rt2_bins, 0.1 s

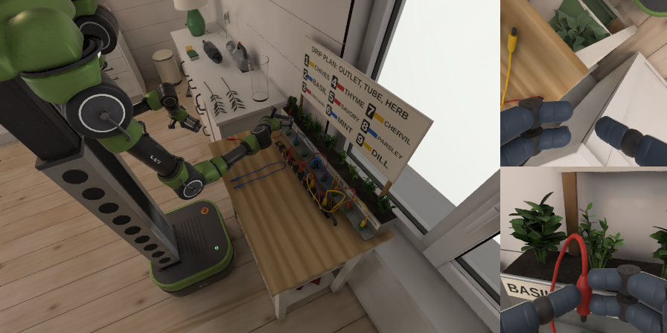R 688 39 879, 94 24 -25, 26 -96 7, 4, tips 0 -10 126, 12 11 129, -12 10 129. L 271 211 839, 44 -21 -87, -52 73 -44, 17, tips 0 18 130, 12 -17 130, -12 -17 130. Base. Camera 244 -739 1608, 18 62 -77, 92 -38 -9

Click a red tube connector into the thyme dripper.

0 129 128 122 129 119 124 255 128 128 128 128 128 128 128 128 128 128 128 128 128 128 128 219 128 128 128 128 128 128 128 128 128 128 128 128
